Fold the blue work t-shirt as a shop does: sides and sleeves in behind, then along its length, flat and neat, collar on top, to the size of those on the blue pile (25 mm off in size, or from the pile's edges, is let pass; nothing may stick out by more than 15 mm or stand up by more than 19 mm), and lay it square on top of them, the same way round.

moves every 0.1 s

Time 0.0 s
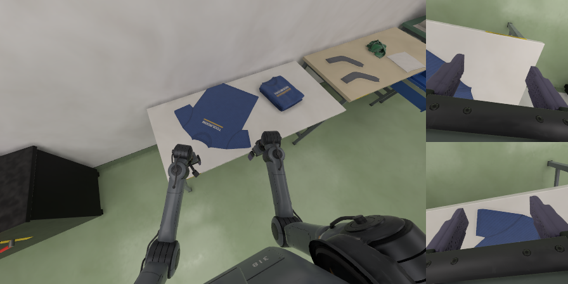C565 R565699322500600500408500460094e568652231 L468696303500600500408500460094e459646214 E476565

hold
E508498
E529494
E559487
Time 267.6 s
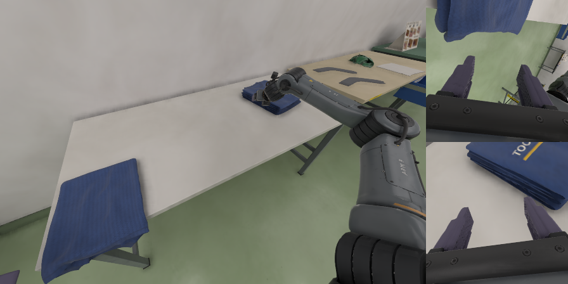C546 R570602434508560579600500491078e611562320 L395608248570562537554421529065e393553158 E457546

R528503528503502499500
R526503527503503500500
R524503527503503500500
R523504526503502500500
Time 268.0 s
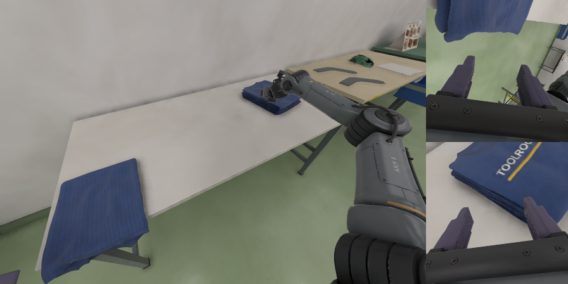C546 R582603446511557582599500487078e608563322 L395608248570562537554421529065e393553158 E457546

R521503525503502500500
R520504523
R517506522501501500500
R515511521
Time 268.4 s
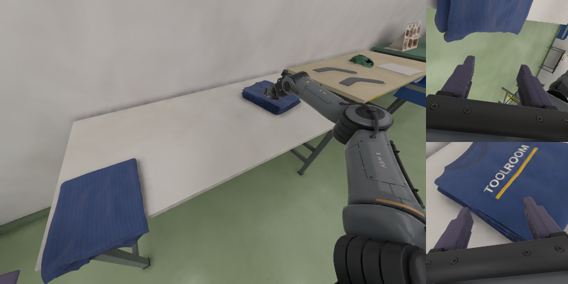C546 R591606457513555583599500485078e601563326 L395608248570562537554421529065e392553158 E457546

R512514520
R510515518
R507513515
R503508509
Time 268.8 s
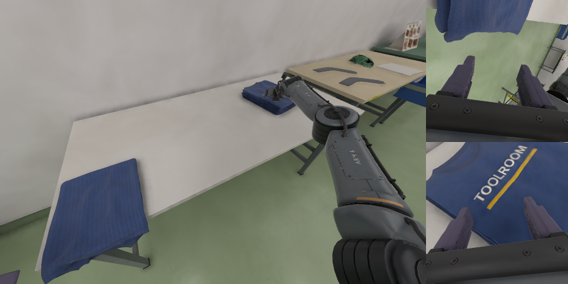C546 R595611464513555583599500485078e589567331 L395608248570562537554421529065e393553158 E457546

hold
hold
hold
hold
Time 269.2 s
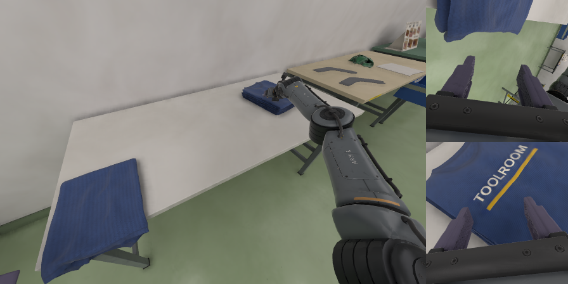C546 R595612464513555583599500485078e587567331 L395608248570562537554421529065e392553158 E457546

R503501502
R506502504
R507504505
R506505504
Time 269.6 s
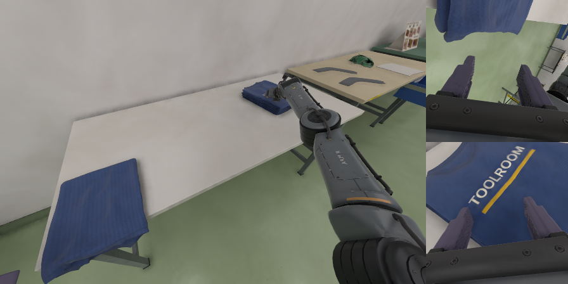C546 R598613466513555583599500485078e581570333 L395608248570562537554421529065e392553158 E457546

R504506502
R502506501
R501507501e503502498
R501507500e508499500
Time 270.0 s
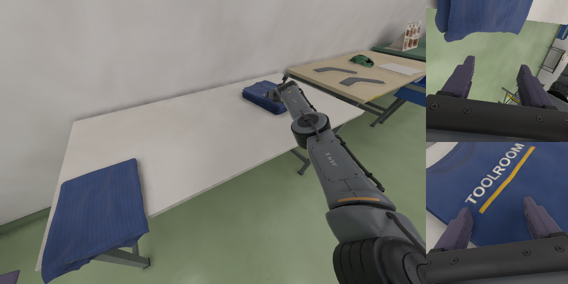C546 R599615466513555583599500485078e578574333 L395608248570562537554421529065e393553158 E457546

R501505499500500500500e503501499
R500504499e501502500
Re501501500
hold
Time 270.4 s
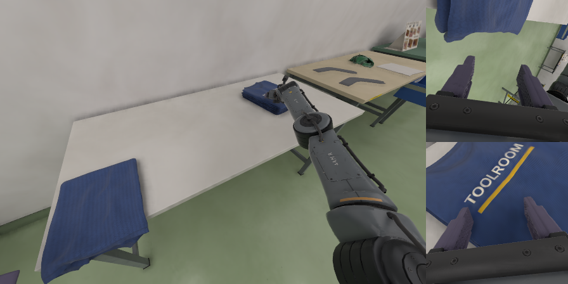C546 R599616466513554583599500484078e579574333 L395608248570561537554421529065e393553158 E457546

hold
R499504499
R499505499
R499506498
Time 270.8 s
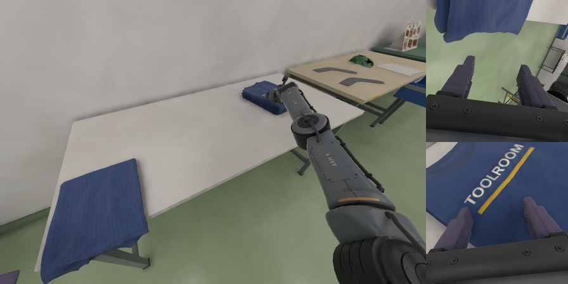C545 R599616466513554583599500485078e578575333 L395608248570561537554421529065e392553158 E457546

hold
hold
hold
hold
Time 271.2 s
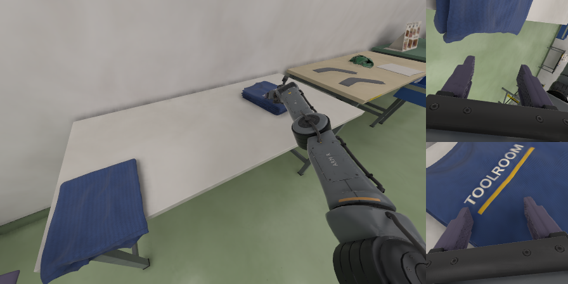C545 R599616466513554583599500485078e578575333 L395608248570561537554421529065e392553158 E457546

hold
R499507496
R498510494
R495506490e529493494 Le500500500
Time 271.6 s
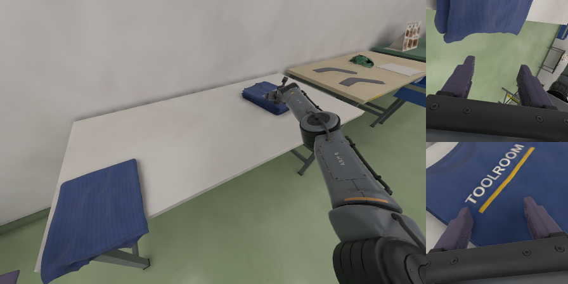C545 R598617466513553584599500484078e583573332 L395608248570561537554421529065e392553158 E457546

R492503486
R491503484
R489504484
R489503484498500500500
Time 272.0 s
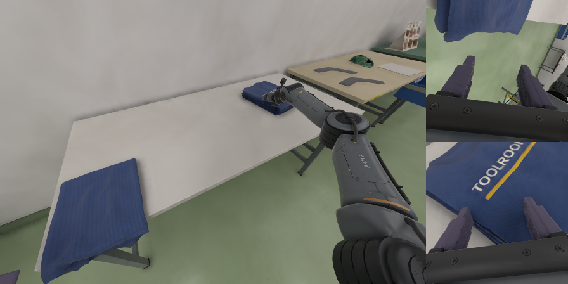C546 R594617461513554583599500485078e596570328 L395608248570561537554421529065e392553158 E457546

R489504483
R488504482498500501500
R488504482
R488503482
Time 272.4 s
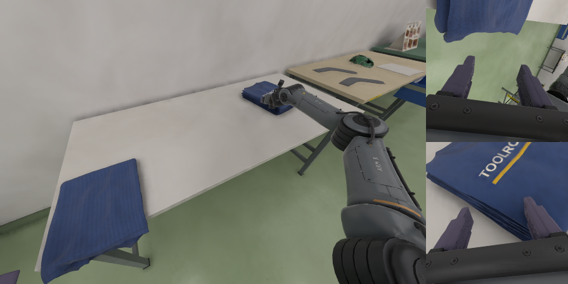C546 R589617454514555583599499484078e604569325 L395608248570561537554421529065e392553158 E457546

R487504482498499501500
R487504482
R488504482
R487503482
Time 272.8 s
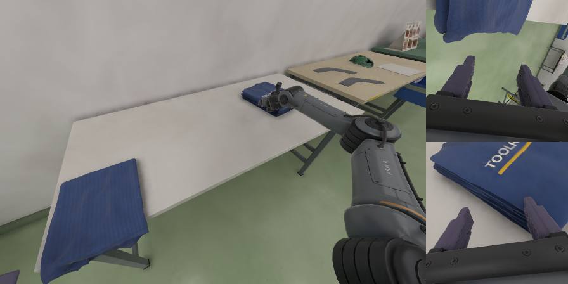C545 R583617446513555582599499485078e609570322 L395608248570561537554421529065e392553158 E457546

R488503482498500502500
R488503483
R489503485
R490503486
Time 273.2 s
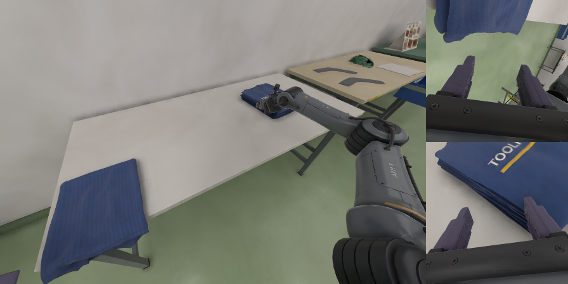C545 R579617439513556582599499485078e612570320 L395608248570561537554421529065e392553158 E457546

R491503487
R493503489
R496503494
R498503497
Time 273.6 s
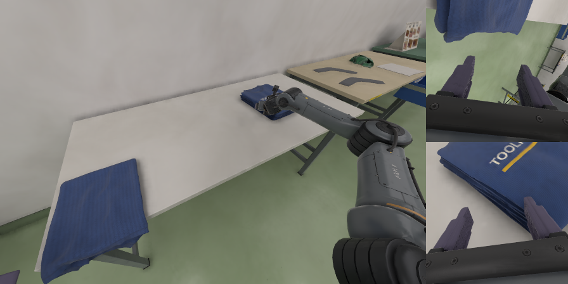C545 R577617436512556582599499485078e614570319 L395608248570561537554421529065e392553158 E457546

hold
hold
R499496498
R499489498
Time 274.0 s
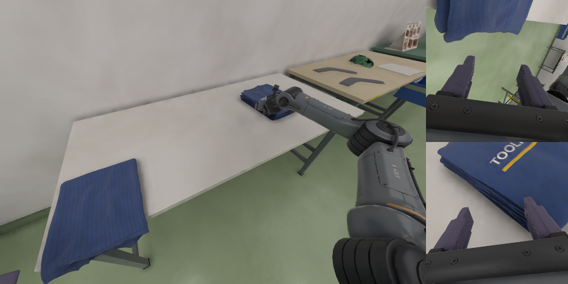C546 R576616436512557581599500485078e614570319 L395608248570562537554421529065e393553158 E457546

R499487500499501501500
R501490503
R503494508500500500500
R506498512
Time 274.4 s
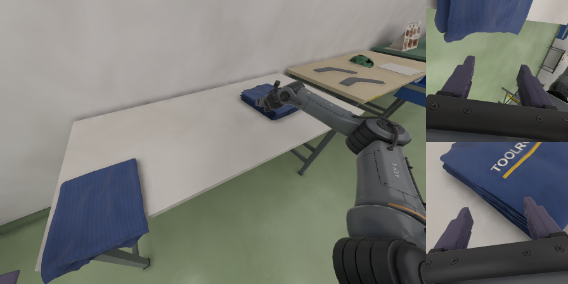C546 R577612438512558581599500485078e613569320 L395608248570562537554421529065e393553158 E457546

R510500519501500500500
R513500526
R515500530
R516499532
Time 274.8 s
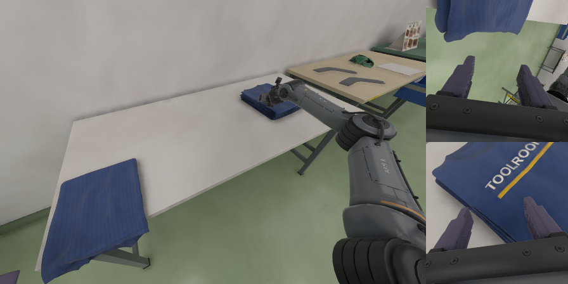C546 R583612450512557581599500485078e607569323 L395608248570562537554421529065e392553158 E457546

R516500532
R514500530
R511500524501500499500
R508500517
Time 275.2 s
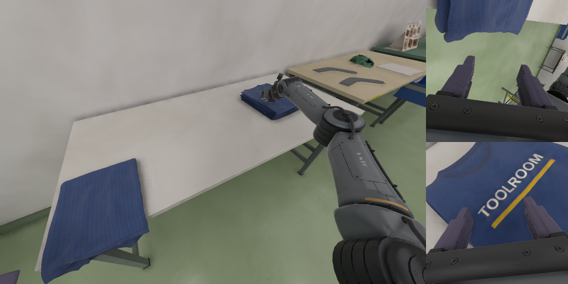C546 R589612462512557582599500485078e592569330 L395608248570562537554421529065e393553158 E457546

R506502509
R502505504501500500500
R501510502
R500514500
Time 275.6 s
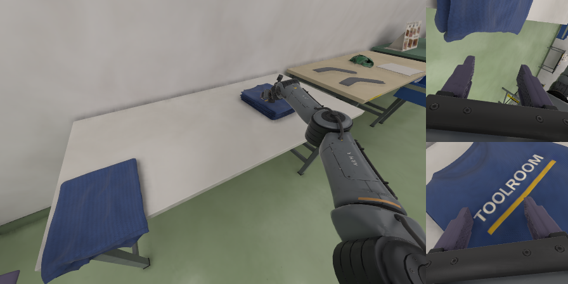C546 R590615464512556582599500485078e587570332 L395608248570562537554421529065e392553158 E457546

R500512500
R500510499
R500510498
R500509498
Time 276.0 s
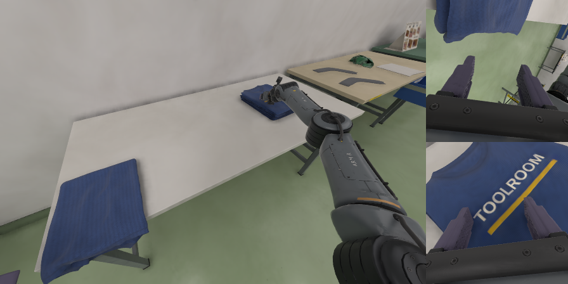C545 R590617464513555583599500485078e587572331 L395608248570561537554421529065e392553158 E457546

R500509497
hold
hold
hold
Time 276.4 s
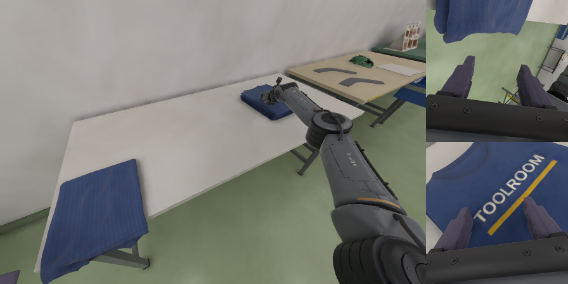C545 R590617464513554583599500485078e588572331 L395608248570561537554421529065e392553158 E457546

hold
R499507495
R497507492
R496508490
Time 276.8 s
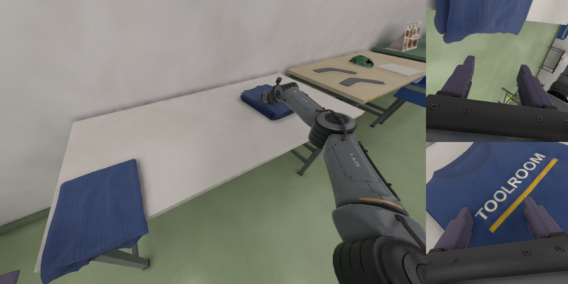C545 R589617463513554583599500485078e590572330 L395608248570561537554421529065e392553158 E457546

R496508490
R495507490e507495498
R495507490e507495498
R494507489
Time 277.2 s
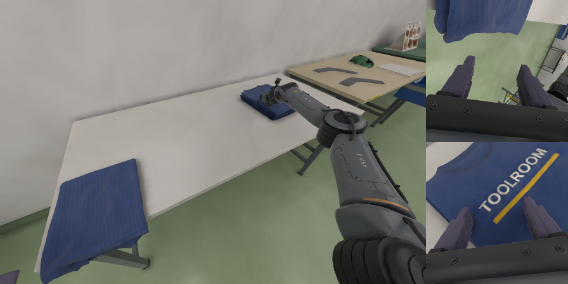C545 R587617460513554583599500485078e594570329 L395608248570561537554421529065e392554158 E457546

R495508488
R494507488
R495507488
R494507489
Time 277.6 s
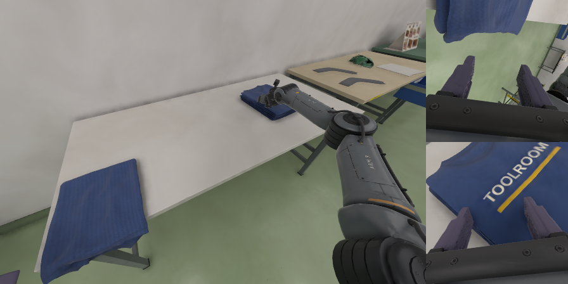C545 R584617456513554583599500485078e599570327 L395608248570561537554421529065e392553158 E457546

R495507489
R495507490
R496507491
R497507492
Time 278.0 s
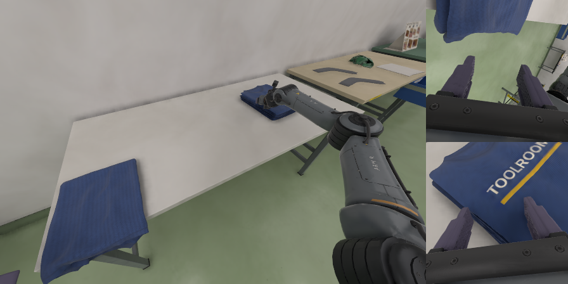C545 R582617453513555583599499485078e602570326 L395608248570561537554421529065e392553158 E457546

R497507493
R498506494
hold
hold
hold
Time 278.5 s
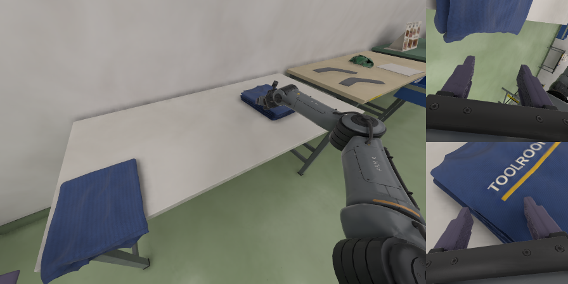C545 R581617452513555583599499485078e603570325 L395608248570561537554421529065e392553158 E457546

R500503498
R500499498
R500496498
R500492499
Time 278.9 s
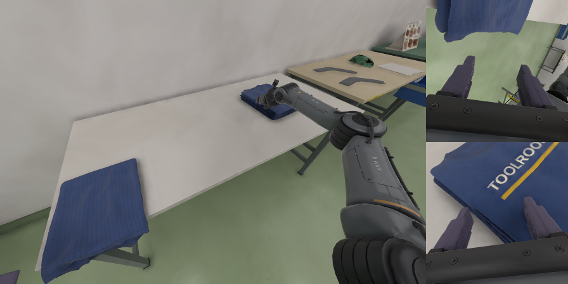C546 R581616451513556582599499485078e603569326 L395608248570562537554421529065e393553158 E457546

R500490500
R500491501
R500495500499498498500
R499498500498495496500
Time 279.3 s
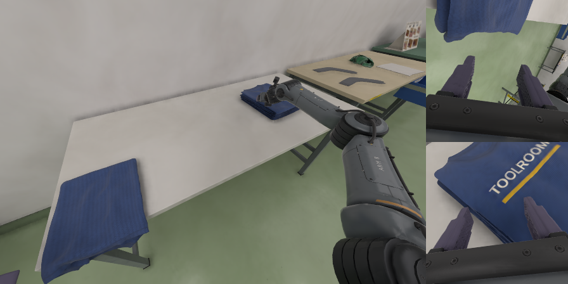C546 R581612451512556582599498487078e603568325 L395608248570562537554421529065e393553158 E457546

R498499501496492494500
R497500503495490493497
R495500504495490492500
R495500504495489492500
